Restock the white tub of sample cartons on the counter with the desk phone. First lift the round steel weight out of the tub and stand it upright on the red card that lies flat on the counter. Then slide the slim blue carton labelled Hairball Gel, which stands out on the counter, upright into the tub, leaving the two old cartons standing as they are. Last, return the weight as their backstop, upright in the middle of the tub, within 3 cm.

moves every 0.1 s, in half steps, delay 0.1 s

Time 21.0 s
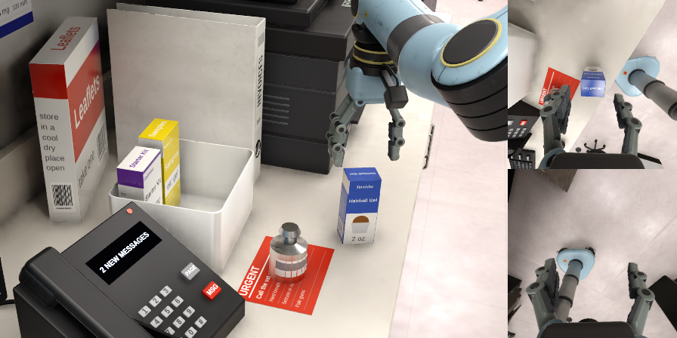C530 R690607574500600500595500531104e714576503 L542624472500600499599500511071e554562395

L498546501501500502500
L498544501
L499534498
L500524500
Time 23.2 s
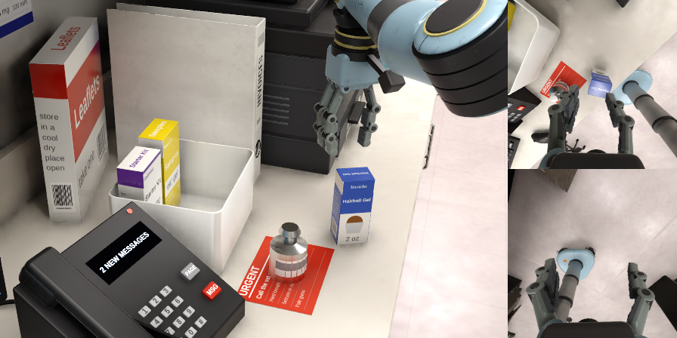C530 R690607574500600500595500531104e714576503 L533618474499600499592501538046e549556396

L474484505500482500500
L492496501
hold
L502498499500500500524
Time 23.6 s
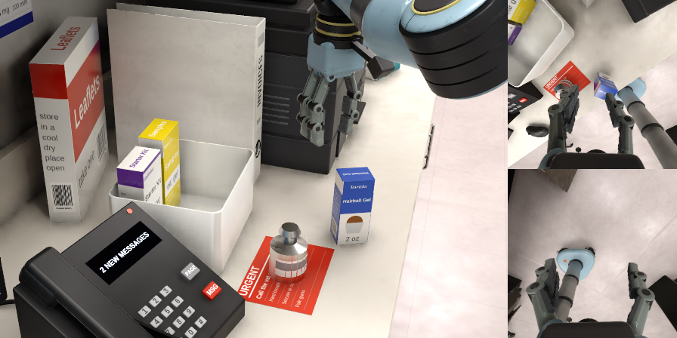C530 R690607574500600500595500531104e714576503 L528615475499600499587501549046e545552398

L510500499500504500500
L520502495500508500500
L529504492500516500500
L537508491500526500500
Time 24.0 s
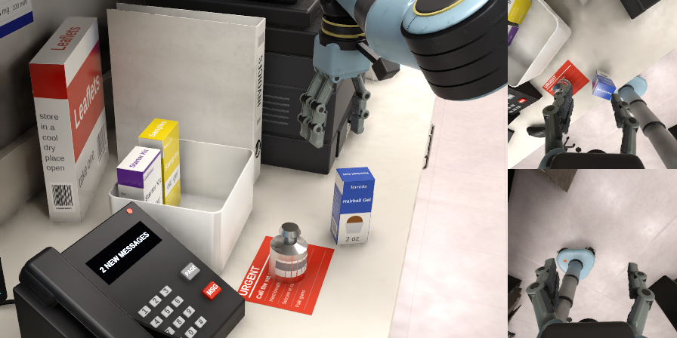C530 R690607574500600500595500531104e714576503 L531615474499600499589501545070e546552397

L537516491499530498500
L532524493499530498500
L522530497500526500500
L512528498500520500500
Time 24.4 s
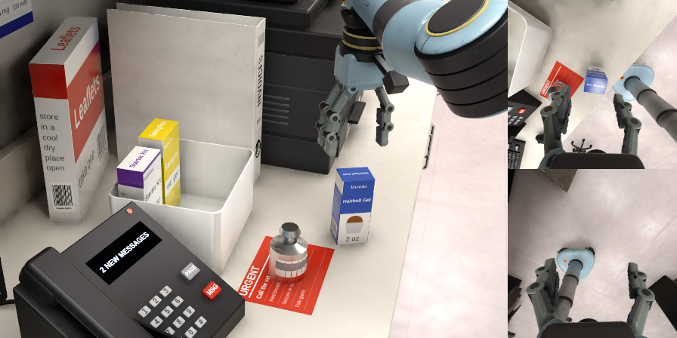C530 R690607574500600500595500531104e714576503 L538620473500600499597500524070e549556395

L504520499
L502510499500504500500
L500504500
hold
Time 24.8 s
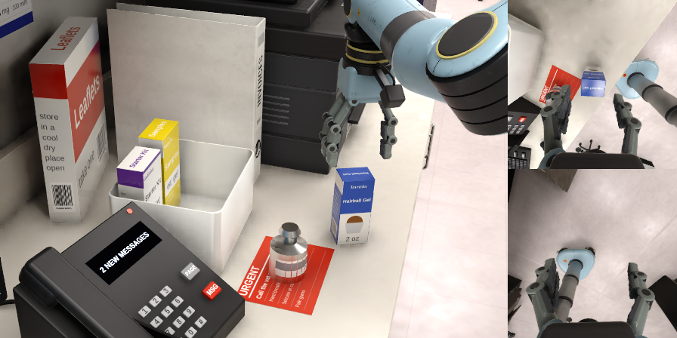C530 R690607574500600500595500531104e714576503 L539624472500600499598500517071e552560395

hold
L500508500
L500520500500502500500
L498536501
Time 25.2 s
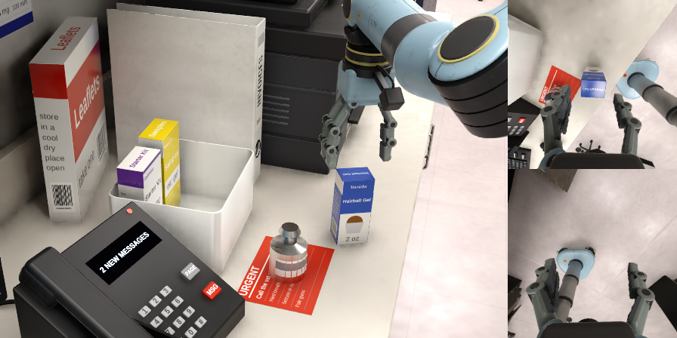C530 R690607574500600500595500531104e714576503 L539625472500600499599500517070e553561395

L498546501500502500500
L499544498
L499534498
L500524500
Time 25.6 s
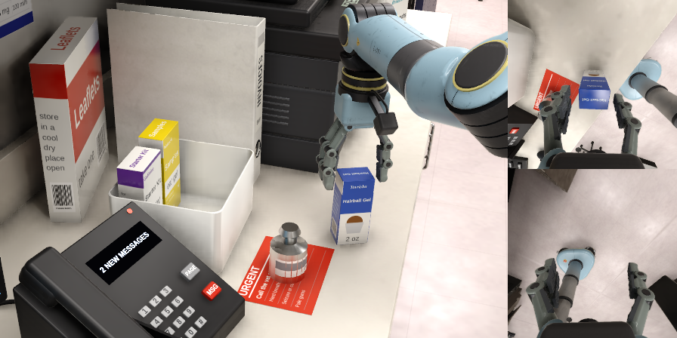C530 R690607574500600500595500531104e714576503 L539634472500600499599500516070e558567397

L500516500501500502477
L500508500
L500504500
hold
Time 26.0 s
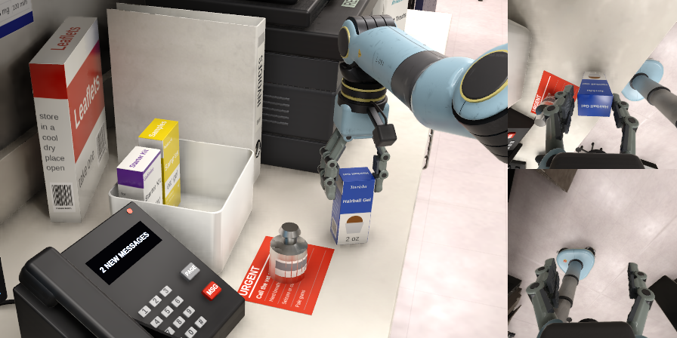C530 R690607574500600500595500531104e714576503 L539637473500600499599501516055e561569398

hold
L500500500500500500497
hold
hold
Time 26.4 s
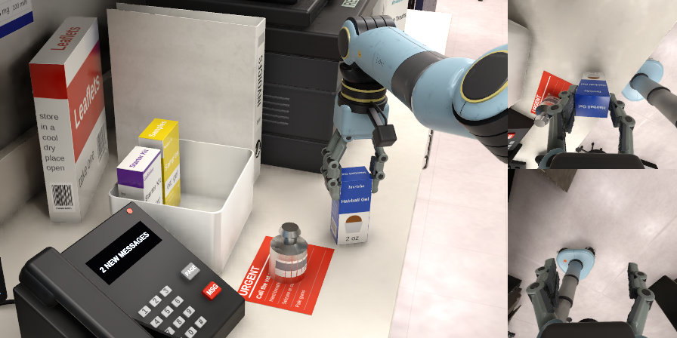C530 R690607574500600500595500531104e714576503 L539637473500600499599500516049e561569398

L500488500
L499474498
L496452499500490500500
L488432502500480500500
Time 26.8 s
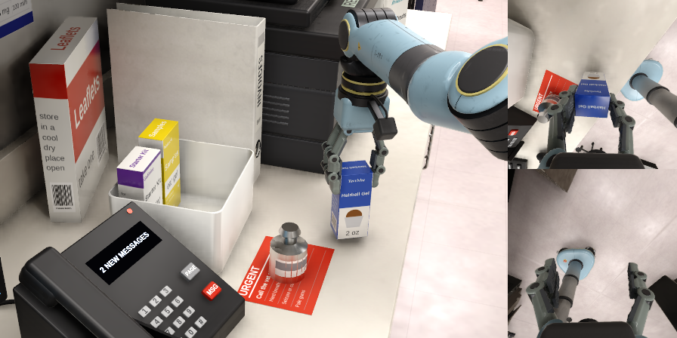C530 R690607574500600500595500531104e714576503 L538634473500600499599501517049e559568397

L476428504500472500500
L466434506500466500500
L456448507499464498500
L448460508499462498500
